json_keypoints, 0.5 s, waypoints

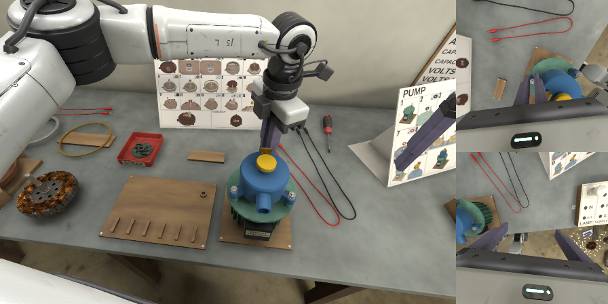R 441 -287 278, 0 0 -100, -11 -99 0, 128. L 505 16 183, 0 0 -100, -78 -62 0, 12. Base. Head 15 48. Camera 146 20 560, 65 17 -74, 26 -97 0
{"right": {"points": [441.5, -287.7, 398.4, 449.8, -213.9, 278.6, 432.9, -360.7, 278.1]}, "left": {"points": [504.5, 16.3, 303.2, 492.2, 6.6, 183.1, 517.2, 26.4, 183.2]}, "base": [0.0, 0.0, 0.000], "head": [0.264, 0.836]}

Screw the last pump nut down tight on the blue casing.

{"right": {"points": [441.3, -287.6, 398.4, 449.7, -213.8, 278.7, 432.8, -360.6, 278.2]}, "left": {"points": [505.7, 17.5, 303.1, 489.1, 1.4, 183.1, 522.7, 34.1, 183.2]}, "head": [0.266, 0.835]}
